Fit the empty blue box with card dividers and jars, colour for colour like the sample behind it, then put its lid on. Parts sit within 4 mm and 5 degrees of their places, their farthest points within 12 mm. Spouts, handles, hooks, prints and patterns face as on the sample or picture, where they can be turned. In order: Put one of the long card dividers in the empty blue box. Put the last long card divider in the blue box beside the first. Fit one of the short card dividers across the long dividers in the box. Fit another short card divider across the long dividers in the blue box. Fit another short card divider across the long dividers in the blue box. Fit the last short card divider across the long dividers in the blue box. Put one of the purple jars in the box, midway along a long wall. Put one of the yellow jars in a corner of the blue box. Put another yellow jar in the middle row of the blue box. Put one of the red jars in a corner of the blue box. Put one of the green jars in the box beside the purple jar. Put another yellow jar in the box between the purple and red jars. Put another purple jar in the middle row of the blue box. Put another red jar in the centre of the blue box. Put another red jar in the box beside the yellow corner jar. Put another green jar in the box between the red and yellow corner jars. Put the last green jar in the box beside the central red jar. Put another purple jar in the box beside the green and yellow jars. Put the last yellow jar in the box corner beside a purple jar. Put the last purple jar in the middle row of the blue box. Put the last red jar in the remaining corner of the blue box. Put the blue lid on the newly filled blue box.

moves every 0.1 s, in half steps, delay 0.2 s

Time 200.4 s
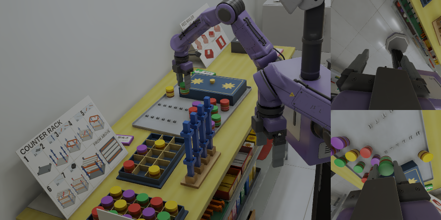C531 R498732691500600501437499578042e551630646 L552682479500600500480500598094e618662440

R431494375498516501500e476506423
R431500375500516500500
R431504375500516500500
R431512375500516500500
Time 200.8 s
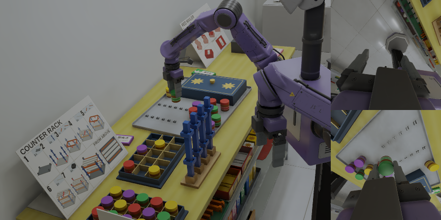C531 R487730671500600500445500583042e547630634 L553682479500600500480500598094e618662440

R432518377498514501500
R433522379498514501500
R433524379498516501500
R433524379498516501500
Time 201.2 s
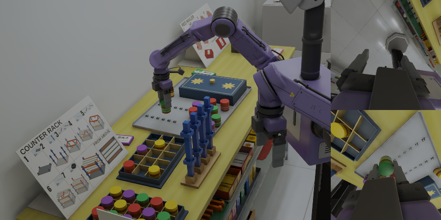C531 R476733651500600501452500588042e542633622 L553682479500600500480500598094e618662439

R433524379498516501500
R436522382500514500500
R438520390501514502500
R452516412501510502500
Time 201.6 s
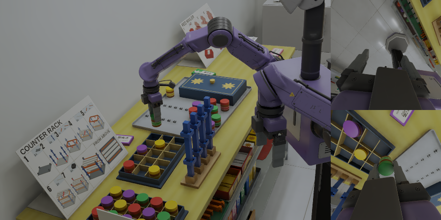C531 R465737631500600500460500592042e536640613 L553682479500600500480500598094e618662439

R466512439498508501500
R482506467
R493502485498502501500
hold
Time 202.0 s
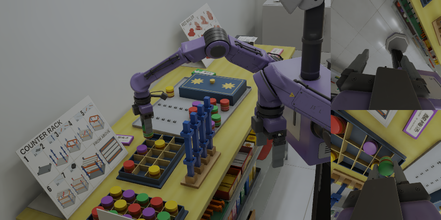C531 R457739617500600501466499594042e532647607 L552682479500600500480500598094e618662440

hold
hold
R501510502
R499526503
R499550503
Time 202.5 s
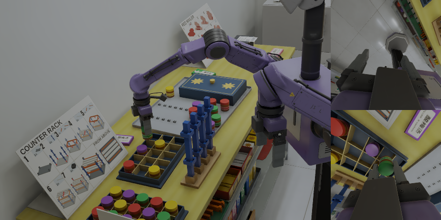C531 R456740616500600500466500594042e531648607 L553682479500600500480500598094e618662439

R498568501
R500570500
R500560500
R500540500500500500500
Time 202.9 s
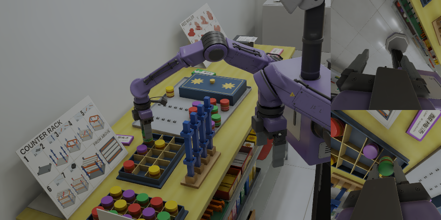C531 R456746616500600500466500594042e529651607 L553682479500600500480500598094e618662439

R501524502500500500510
hold
hold
hold
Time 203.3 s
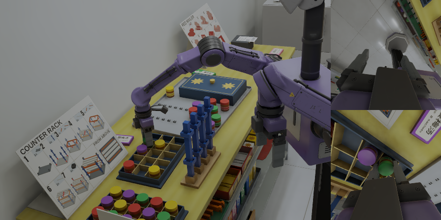C531 R456755616500600500466500594047e527655607 L552682479500600500480500598094e618662439

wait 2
R500486500
R500470500
R503442508e518472498
R505424523500500500511
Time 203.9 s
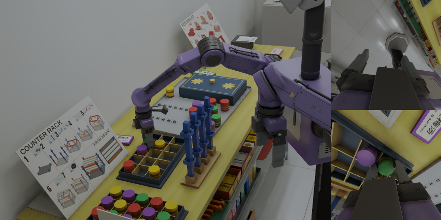C531 R456755616500600500466500594052e527655607 L553682479500600500480500598094e618662439

R511428559
R520446596
R526468625
R528480638499498498500
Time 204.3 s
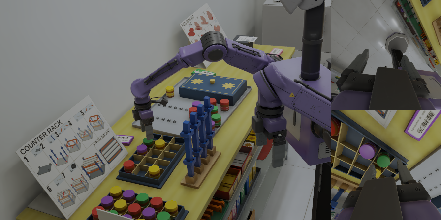C531 R457744620499600500466500594063e530649608 L553682479500600500480500598094e618662440

R527486641e503482564
R529488640
R529488640
R529488640
